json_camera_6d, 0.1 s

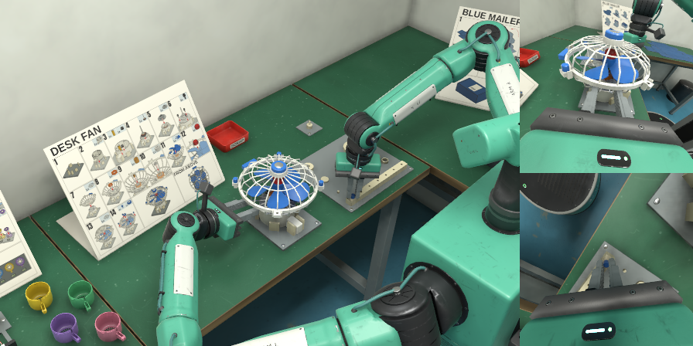R 248 53 1666, -2 76 65, -100 -4 3, 10. L -27 84 1531, 71 -23 66, 67 50 -55, 31. Base. Camera 1168, 1 -76 -65
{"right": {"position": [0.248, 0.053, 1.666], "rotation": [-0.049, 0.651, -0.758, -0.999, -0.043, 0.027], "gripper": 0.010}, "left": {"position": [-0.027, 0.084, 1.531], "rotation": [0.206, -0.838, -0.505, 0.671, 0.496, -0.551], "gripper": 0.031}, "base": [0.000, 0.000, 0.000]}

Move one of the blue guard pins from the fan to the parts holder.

{"right": {"position": [0.248, 0.054, 1.666], "rotation": [-0.049, 0.650, -0.759, -0.999, -0.043, 0.028], "gripper": 0.022}, "left": {"position": [-0.026, 0.084, 1.531], "rotation": [0.207, -0.841, -0.501, 0.672, 0.494, -0.552], "gripper": 0.001}, "base": [0.000, 0.000, 0.000]}
